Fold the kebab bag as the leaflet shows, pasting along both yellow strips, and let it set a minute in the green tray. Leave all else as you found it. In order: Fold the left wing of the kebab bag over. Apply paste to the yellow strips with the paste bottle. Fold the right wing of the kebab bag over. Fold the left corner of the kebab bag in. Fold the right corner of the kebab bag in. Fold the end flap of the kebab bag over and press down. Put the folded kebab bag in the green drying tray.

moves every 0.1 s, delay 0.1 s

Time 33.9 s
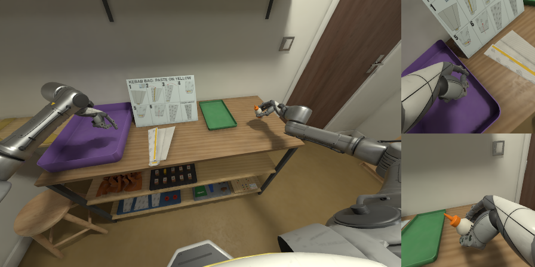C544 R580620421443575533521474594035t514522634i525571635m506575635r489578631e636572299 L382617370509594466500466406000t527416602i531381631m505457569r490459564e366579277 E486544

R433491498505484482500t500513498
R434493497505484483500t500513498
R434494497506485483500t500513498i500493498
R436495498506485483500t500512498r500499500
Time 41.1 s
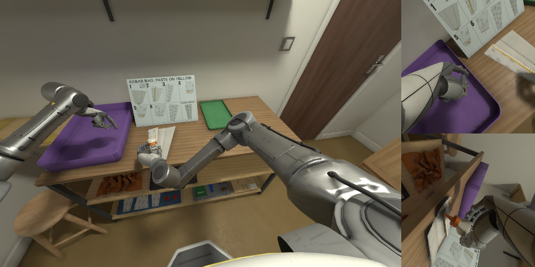C544 R441633357498529596400501497035t514522634i525570635m506575635r489577631e542584340 L382617370509594466500466406000t527416602i531381631m505457569r490459564e367579277 E486544

R500503499t499513498
R499501499t499513498e496498500
R496500498t499513498
R493499498t499513498
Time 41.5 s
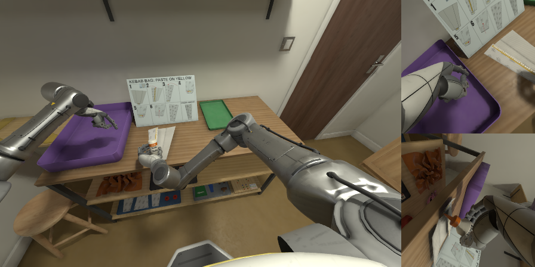C544 R440634357498529596400501497035t514522634i525570635m506575635r489577631e541584340 L382617370509594466500466406000t527416602i531381631m505457569r490459564e366579277 E486544

R491499498t499513498r501498499
R490498498t499513498
R491498497t499513497
R493498497t499513497r500499500
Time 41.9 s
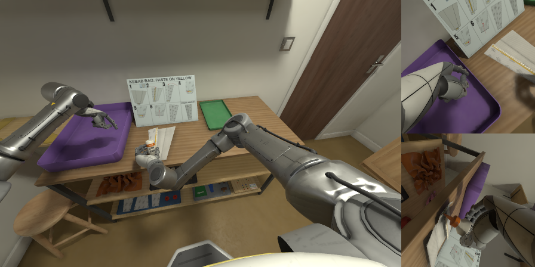C544 R436635357498529596400501497035t514522634i525570635m506575635r489577631e537585339 L382617370509594466500466406000t527416602i531381631m505457569r490459564e367579277 E486544

R496499496t499513498
R500498494t499513498
R504498494t499513498
R508498496t499513498
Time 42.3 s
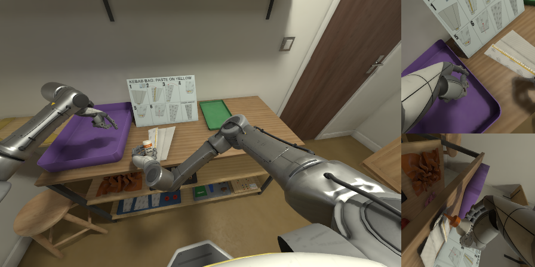C544 R435634355498529596400501497035t514522634i525570635m506575635r489577631e536586338 L382617370509594466500466406000t527416602i531381631m505457569r490459564e367579277 E486544

R511499499t499513498
R513499501t499513498e509497503
R512499502t499513498e508494504
R509498502t499513498e506496503
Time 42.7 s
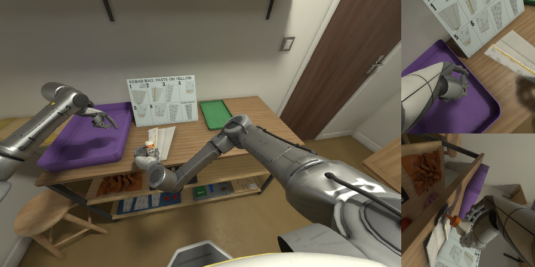C544 R439634355498529596400501497035t514522634i525570635m506575635r489577631e540585339 L382617370509594466500466406000t527416602i531381631m505457569r490459564e367579277 E486544

R507497501t499513498
R504493500t499513497
R500486500t499513497
R493475500t499513498
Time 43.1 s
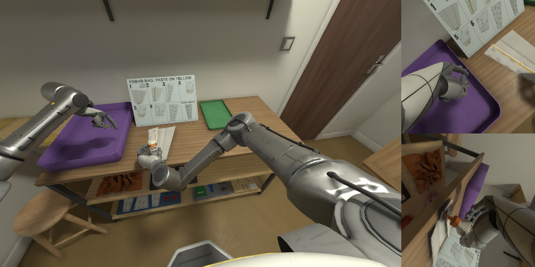C544 R441632356498529596400501497035t514522634i525570635m506575635r489577631e541583340 L382617370509594466500466406000t527416602i531381631m505457569r490459564e366579277 E486544

R490472499t499513498
R493481499t499513498
R499493499t499513498e497494501
Rt499513498
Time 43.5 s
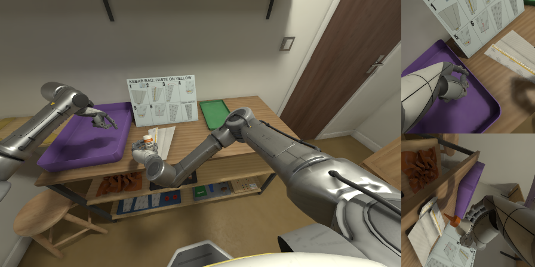C544 R438624356498529596400501497035t514522634i525570635m506575635r489577631e539579341 L382617370509594466500466406000t527416602i531381631m505457569r490459564e367579277 E486544

Rt499513498
R500502499t499513498
R496508501t499513498
R493514502t499513497
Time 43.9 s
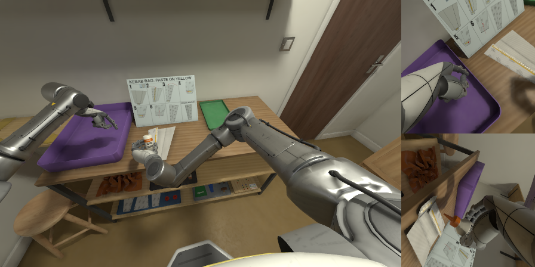C544 R437626356498529596400501497035t514522634i525570635m506575635r489577631e538580341 L382617370509594466500466406000t527416602i531381631m505457569r490459564e367579277 E486544

R491517502t499513497
R492517501t499513498
R496513500t499513498
R499507500t499513498
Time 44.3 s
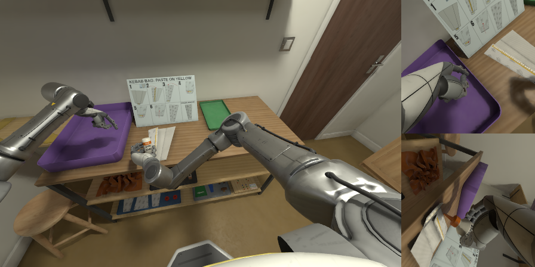C544 R434633357498529596400501498035t514522634i525570635m506575635r489577631e536585338 L382617370509594466500466406000t527416602i531381631m505457569r490459564e367579277 E486544

R501504499t499513498e498500500
R501502499t499513498
R502501499t499513498
R503500500t499513498
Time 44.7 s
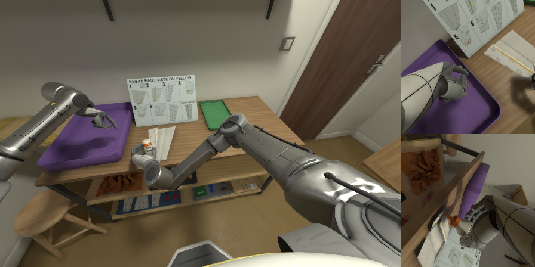C544 R434634357498529596400501497035t514522634i525570635m506575635r489577631e535585338 L382617370509594466500466406000t527416602i531381631m505457569r490459564e367579277 E486544

R506499501t499513498
R509499501t499513498
R511499501t499513497
R512499501t499513497
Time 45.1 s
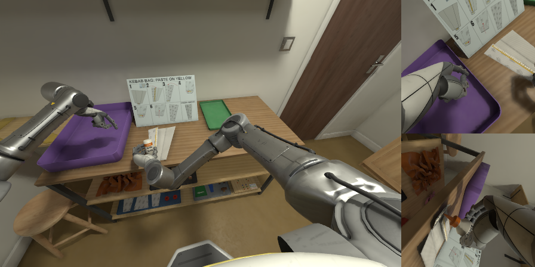C544 R436635357498529596400501497035t514522634i525570635m506575635r489577631e538585339 L382617370509594466500466406000t527416602i531381631m505457569r490459564e367579277 E486544

R511499501t499513498
R509497500t499513498
R506492499t499513498
R506484499t500513498i499494499e505488505
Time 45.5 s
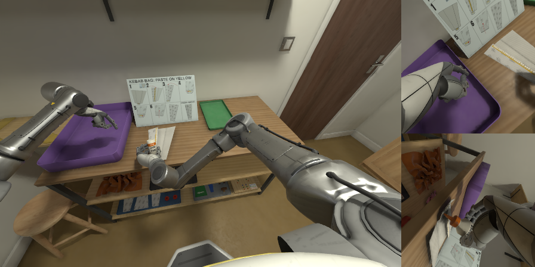C544 R440634358498529596400501497035t514522634i525570635m506575635r489577631e541584340 L382617370509594466500466406000t527416602i531381631m505457569r490459564e367579277 E486544

R510473498t500513498e508481508
R513469498t500513497e511480508 Le500497502
R510480499t499513498r499499500
Rt499512498
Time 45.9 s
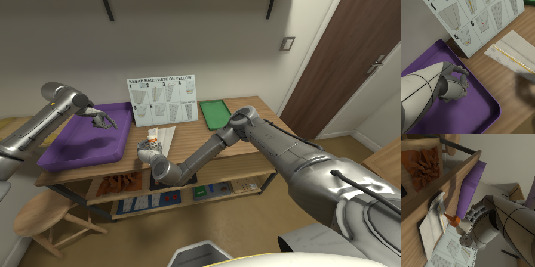C544 R443624358497529596400501497035t514522634i525571636m506575635r489577631e545577343 L382617370509594466500466406000t527416602i531381631m505457569r490459564e366578277 E486544

Rt499512498i499493498
R500499499t499512498
Rt499513498
Rt499513498
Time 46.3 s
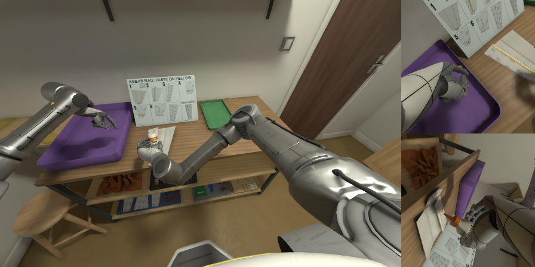C544 R443624357498529596400501497035t514522634i525571636m506575635r488577631e544577343 L382617370509594466500466406000t527416602i531381631m505457569r490459564e366578277 E486544

R503498499t499513498
Rt499513497
R503499500t499513497
Rt499513497
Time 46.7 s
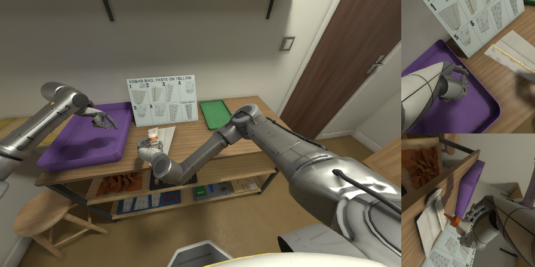C544 R444624358498529596400501497035t514522634i525571636m506575635r488577631e545577343 L382617370509594466500466406000t527416602i531381631m505457569r490459564e366578277 E486544

R501499499t499512498
R502498499t499512498
R515494504490503506500t499512498
R533489511478508514500t499513498e546498503
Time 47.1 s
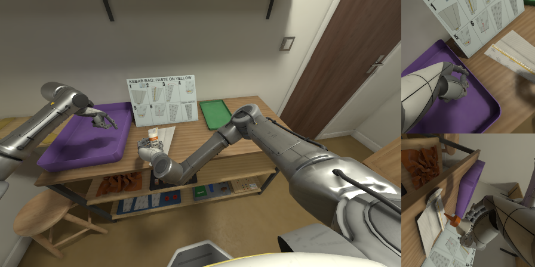C544 R448623359499538593400496501035t514522634i525571636m506575635r488577631e548577343 L383617370509594466500466406000t527416602i531381631m505457569r490459564e367578277 E486544

R553485519469512521500t499513498e571497500
R565485524466515525500t499513498e585497493
R567488524470515524500t499512498e585497486
R563492522476514520500t499513498e576498480
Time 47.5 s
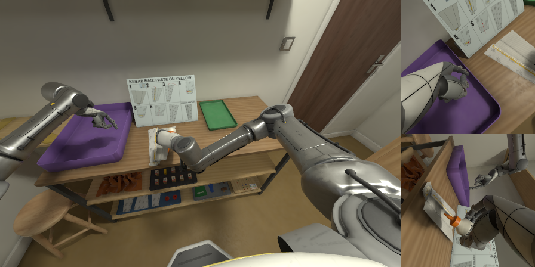C544 R469620366497571571407472524035t514522634i525571636m506575635r488577631e579576340 L382617370509594466500466406000t527416602i531381631m505457569r490459564e366578277 E486544

R560495521481514517500t499513498e566497477
R560496521483515516500t499513498e561495474
R561496521485515515500t499513498e556494471
R561497521486515515500t499513497e553490469
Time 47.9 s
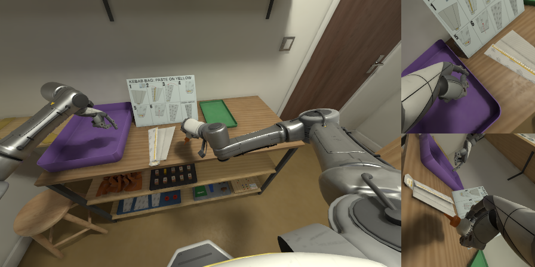C544 R496619375490586549425461554035t514522634i525571636m506575635r488577631e605574330 L382617370509594466500466406000t527416602i531381631m505457569r490459564e366578277 E486544

R562498521487515514500t499513497
R562498521487515514500t499513497
R561498520488515514500t499512498
R560498520489515514500t499512498e533486469
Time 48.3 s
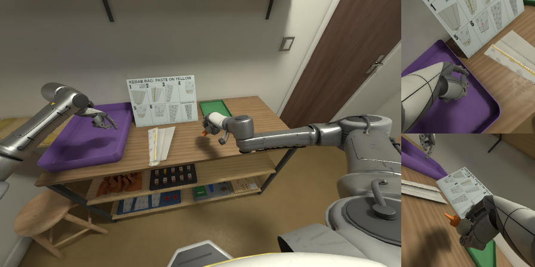C544 R518619382481591537445459572035t514522634i525571636m506575635r488577631e624569315 L382617370509594466500466406000t527416602i531381631m505457569r490459564e366578277 E486544

R560498519489515514500t499512498
R560498520490515514500t499513498
R559499518492515514500t499513498
R558499518493514515500t499513498
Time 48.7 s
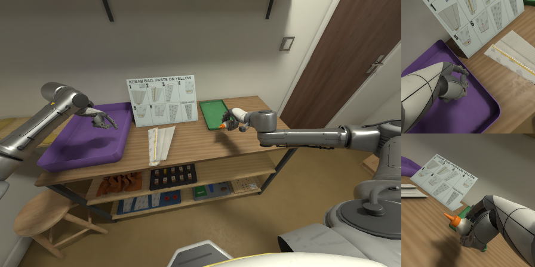C544 R542618390470591529470462587035t514522634i525571635m506575635r488577631e635563302 L382617370509594466500466406000t527416602i531381631m505457569r490459564e365578277 E486544

R559500518494514516500t498513498
R560501518494514518500t498513498
R562503518495515519500t498513498
R564503518497516520500t498513497
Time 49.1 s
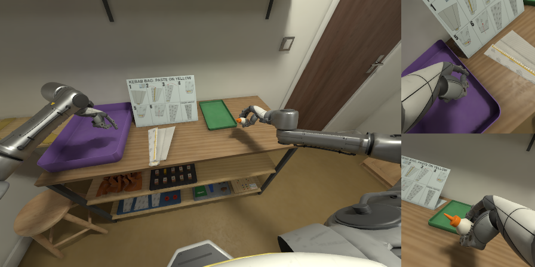C544 R566618398453583528497466594035t514522634i525571635m506575635r488577631e642566290 L382617370509594466500466406000t527416602i531381631m505457569r490459564e365578277 E486544

R565504519498517522500t498513497
R566506519498518523500t498513497r501498500
R566507518499519523500t498512498
R564508518500520523500t498512498
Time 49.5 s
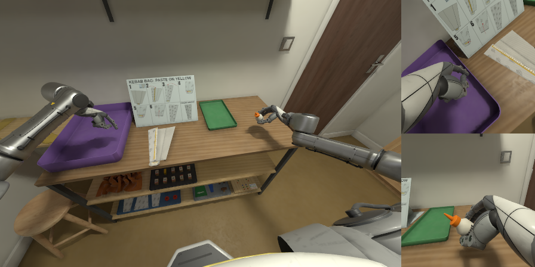C544 R596620407435564541533475591035t514522634i525570635m506575635r489577631e643579280 L382617370509594466500466406000t527416602i531381631m505457569r490459564e365578277 E486544

R562509517501520523500t498513498
R558509516501519523500t498513498
R553509515501518522500t498513498
R549509515501518521500t498513498
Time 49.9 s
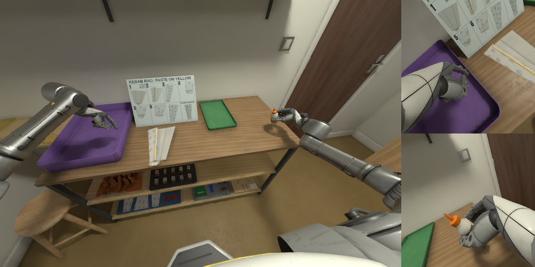C544 R620623414431542559561490579035t514522634i525570635m506575635r489577631e639593277 L382617370509594466500466406000t527416602i531381631m505457569r490459564e365578277 E486544

R542509513501516518500t498513497
R536509512500514516500t498513497
R527509509500512514500t498513497
R520509507500510512500t498513498
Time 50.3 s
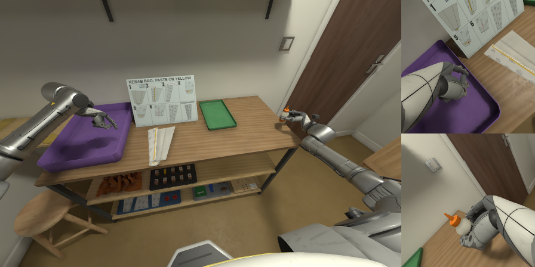C544 R634626419434527570574504567035t514522634i525570635m506575635r489577631e634600280 L382617370509594466500466406000t527416602i531381631m505457569r490459564e365578277 E486544

R513512505500508509500t498512498
R509516504500507507500t498512498
R505519503500505505500t498513498
R502519502500503503500t498513498
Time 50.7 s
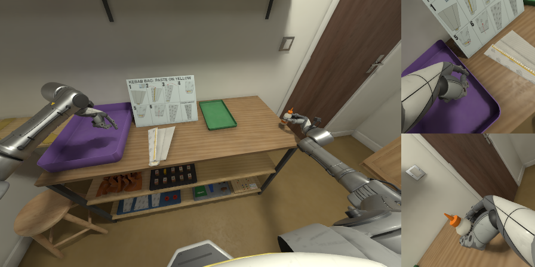C544 R640633421439520576579513560035t514522634i525570635m506575635r489577631e629606283 L382617370509594466500466406000t527416602i531381631m505457569r490459564e365578277 E486544

R500515500500502502500t498513498
R499509499t498513498
R499504499t498513498
R499501499t498511498i499495499m500497499
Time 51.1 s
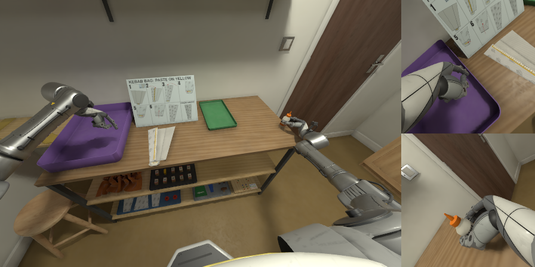C544 R640638421439519577580515559035t514522634i525570635m506575635r489577631e626609284 L382617370509594466500466406000t527416602i531381631m505457569r490459564e365578277 E486544

R499500499t499504499i500498499m500499499r500499500
Rt500499500i501500500m500501500r500501500
Ri500501500
Rm500501500r500501500
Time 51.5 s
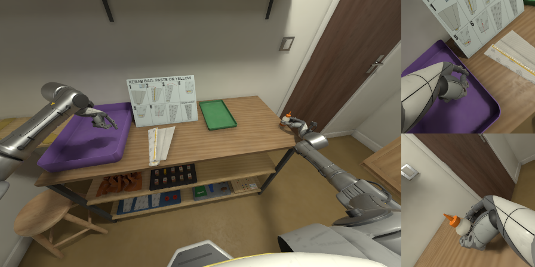C544 R640638421440519577580515559038t513520634i525572636m506576635r489578631e626609284 L382617370509594466500466406000t527416602i531381631m505457569r490459564e365578277 E486544

Rt500499500i499501500m500501500r500501500
Rt500498500i500502500m500503500r500503500
Rt499495500i500507500m500506500r500506500
Ri500511500m500507500
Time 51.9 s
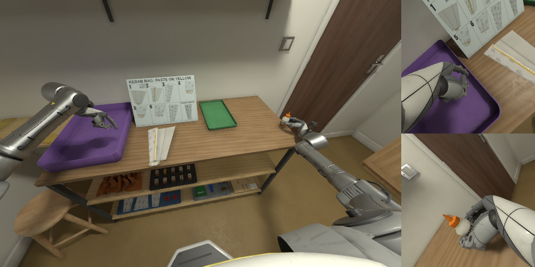C544 R640638421440519577580515559043t513518634i525575636m507579635r489581631e626609284 L382617370509594466500466406000t527416602i531381631m505457569r490459564e365578277 E486544

Rt500498500
Rt500501500m500502500
Rt500503500
hold
hold
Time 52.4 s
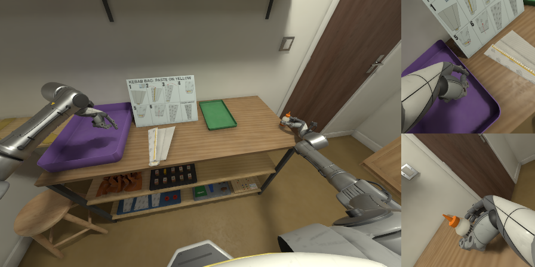C544 R640638421440519577580515559050t513518634i525584636m507584635r489584631e626609284 L382617370509594466500466406000t527416602i531381631m505457569r490459564e365578277 E486544

hold
Rr499500500
R498498498
R497498498
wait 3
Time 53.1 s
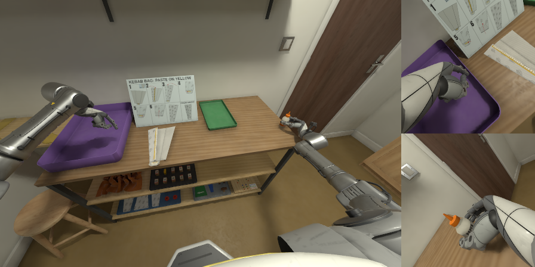C544 R640638421440519577580515559050t513518634i525584636m507584635r488584631e626609284 L382617370509594466500466406000t527416602i531381631m505457569r490459564e365578277 E486544

R505495494t500498500i500502500m500502500r500503500
R512492488t499494500i500506500m500506500r500506500
R518489481t499491500i500509500m500509500r500509500
R520488477t498489500i500510500m500510500r500510500
R516488476
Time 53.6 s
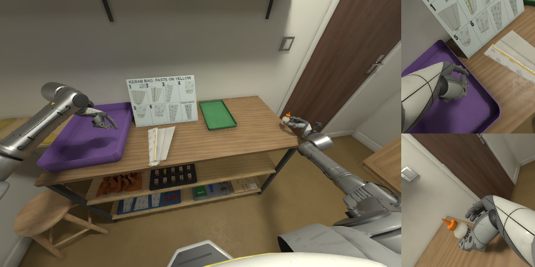C544 R646635415440519577580515559067t512509634i525593636m507593635r488593632e631606278 L382617370509594466500466406000t527416602i531381631m505457569r490459564e365578277 E486544

R509490477 L500500500
R498492479500499499500 L506501504500502501500
R486494481500497498500 L514503509500504501500
R474495483500495497500 L524505515501506502500
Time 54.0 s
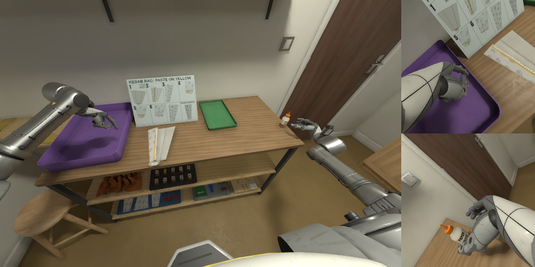C544 R646632406439520577579514559075t511505634i525596636m507596635r488597631e635605269 L385617372507594465498465406000t527416602i531381631m505457569r490459564e367578280 E486544

R464496484500493496500 L529506520501507502500
R455496485500492494500 L531507521501508502500
R448497485500490493500 L529509520501508502500
R442496486500488492500 L527511518501507502500
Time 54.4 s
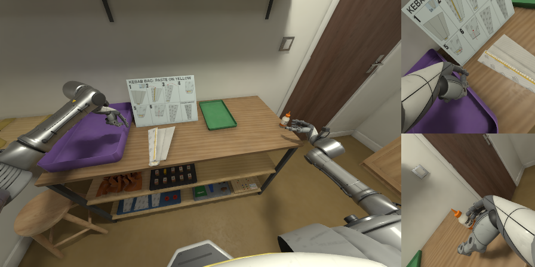C544 R632632401434525571575509566075t511505634i525596636m507596635r488597631e635608260 L395620379502594466490466407000t527416602i531381631m505457569r490459564e375579289 E486544

R437497486500487491500e503497496 L525512516501506502500
R433497487500486490500e504494501 L524515516501506502500
R431499487499485490500e504493505 L524517516501506502500
R430498488499485490500e503493510 L523518515501506502500
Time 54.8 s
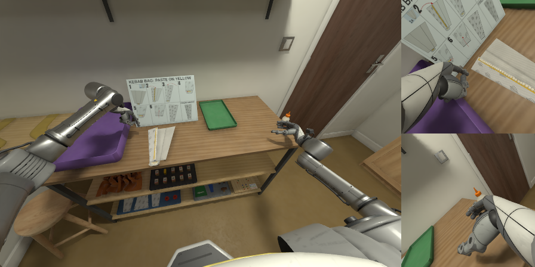C544 R602631395426536557561499579075t511505634i525596636m507596635r488597631e636607259 L407627388495594466482466408000t527416602i531381631m505457569r490459564e385581296 E486544

R430498489499485490500e502492516 L520517513501505501500
R431497490499486490500e502490521 L515514510501504501500
R433497490499486490500e501489525 L511509507501503501500
R437497489500487491500e501488527 L506505503
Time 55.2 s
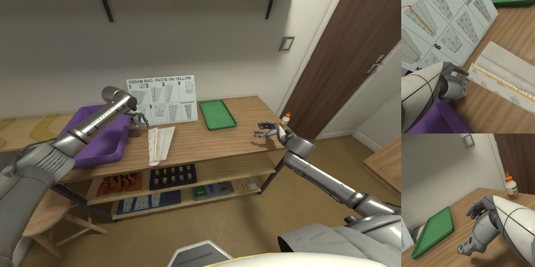C544 R577631391423546544547494588075t511505634i525596636m507596635r488597631e636605265 L413633392492594466477465409000t527416602i531381631m505457569r490459564e392582301 E486544

R441498489500487492500e499489528 L502501500
R444499489499488492500
R446499490499489492500
R446501490499489492500
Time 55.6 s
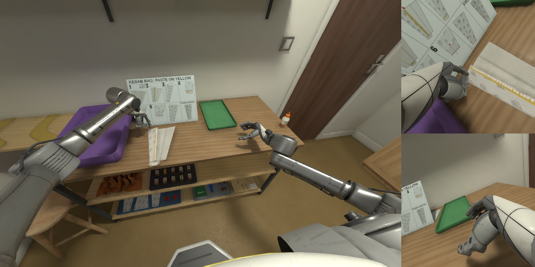C544 R553632386423556531530490595075t511505634i525596636m507596635r488597631e635602276 L414634393491594467476466409000t527416602i531381631m505457569r490459564e393582301 E486544

R445502489499489492500
R444503489499489492500
R443503489499489492500e482495540
R443504490500489491500e478495542
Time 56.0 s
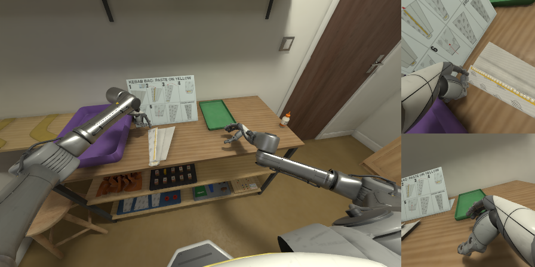C544 R531634382426564519515488598075t511505634i525596636m507596635r488597631e629601289 L414634393491594467477466409000t527416602i531381631m505457569r490459564e393582301 E486544

R444505491500489491500
R445506491499489492500
R446506491499489492500
R447505491499489492500
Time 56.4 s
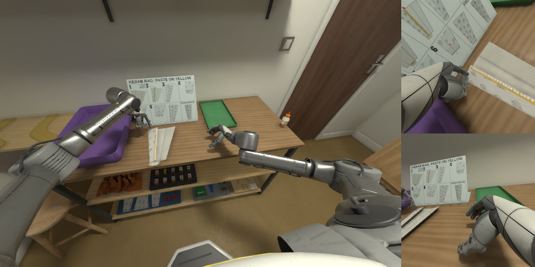C544 R509637378432573508498488599075t511505634i525596636m507596635r488597631e617602305 L414634393491594467477466409000t527416602i531381631m505457569r490459564e393582301 E486544

R449505492499490492500e465496537
R452505492500491493500e465495534
R455505493500491493500e464495531
R459504493500492494500
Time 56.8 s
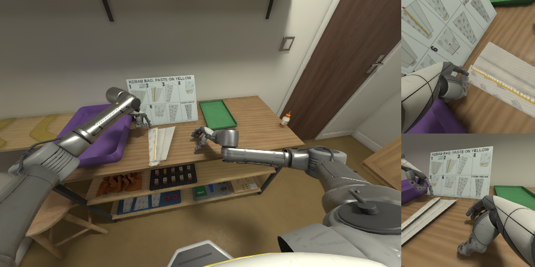C544 R486640374441580497482490598075t511505634i525596636m507596635r488597631e604600318 L414634393491594467476466409000t527416602i531381631m505457569r490459564e393582301 E486544

R462503494500493494500
R467502495500494495500
R472501496499494496500
R484500497
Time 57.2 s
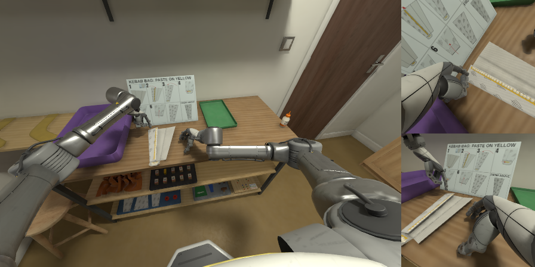C544 R474642373446584492473492596075t511505634i525596636m507596635r488597631e592599326 L414634393491594467476466409000t527416602i531381631m505457569r490459564e393582301 E486544

R494500498500499499500
R500499499
hold
hold
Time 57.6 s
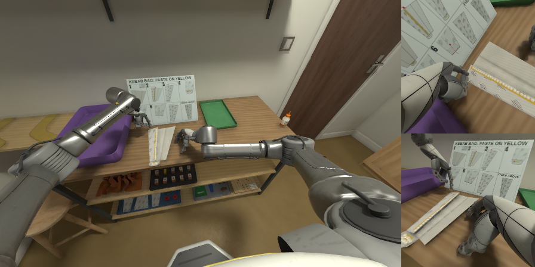C544 R471642372448585490471493595075t511505634i525596636m507596635r488597631e590599326 L414634393491594467477466409000t527416602i531381631m505457569r490459564e393582301 E486544

hold
hold
R501500500 L501498499
hold
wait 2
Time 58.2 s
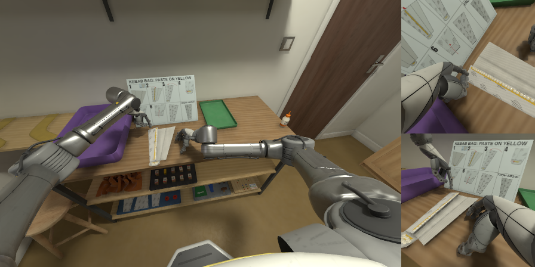C544 R471642372448585490471493595075t511505634i525596636m507596635r488597631e590599326 L415633393491594467476466409000t527416602i531381631m505457569r490459564e393582301 E486544

Rt501504500i500504499m500501500
Rt504526502i501520496m500511500r500505500
Rt510557496i502536488m499529499r499522497
Rt515579478i503546476m499553487r497534492
Rt515573465i502533478m498553477r494548477
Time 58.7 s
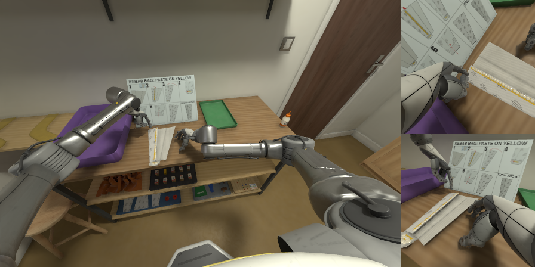C544 R471642372448585490471493595061t517545635i526625628m506618636r488612630e590599326 L415633393491594467476466409000t527416602i531381631m505457569r490459564e393582301 E486544

Rt510544472i501517486m499536477r494536478
Ri501509491
Rt501504496i501504496m500503497
Rt500498501i502494506m500478516r500491508
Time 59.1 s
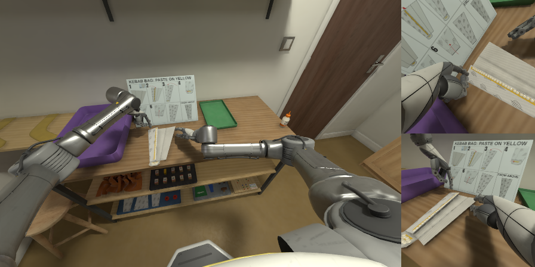C544 R471642372448585490471493595040t530602604i528652607m505665611r481654607e590599326 L415633393491594467476466409000t527416602i531381631m505457569r490459564e393582301 E486544

Rt499492501i503485514m500417522r503441524
Rt498487500i502472521m501386481r507395497
Rt498488498m501411442r507404451
Rt498490499m501464443r505450437
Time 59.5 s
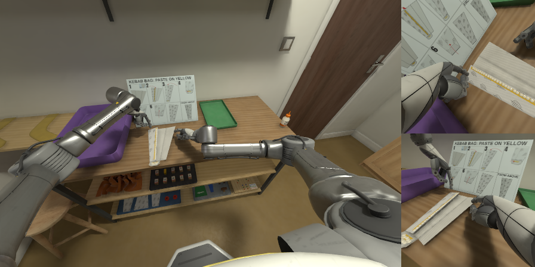C544 R471642372448585490471493595000t528594603i531631625m505558616r486565620e590599326 L415633393491594467476466409000t527416602i531381631m505457569r490459564e393582301 E486544

Rt499494499i500491504m500495474
hold
Rr500501495
R500502498i500499500m500500497 L500506497500501500500
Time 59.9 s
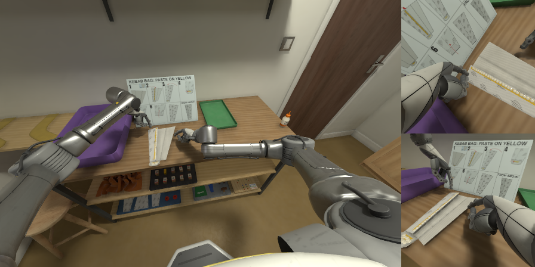C544 R471642372448585490471493595000t527586601i531619631m505542576r489539567e590599326 L415633393491594467476466409000t527416602i531381631m505457569r490459564e393582301 E486544

R500507498 L498518494
R499513497e496506498 L498523493
R498517497m501500497 L498518496
R498517497501500500500 L500512497
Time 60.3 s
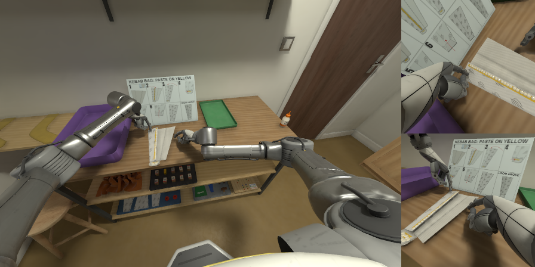C544 R471647372448585490471493595000t527586602i531618631m505543574r489540564e589602325 L414641391491594467476466409000t527416602i531381631m505457569r490459564e393586299 E486544

R498514497 L500510497
R496509497 L500508496
R494504498m500500497 Li501499499
R492502499
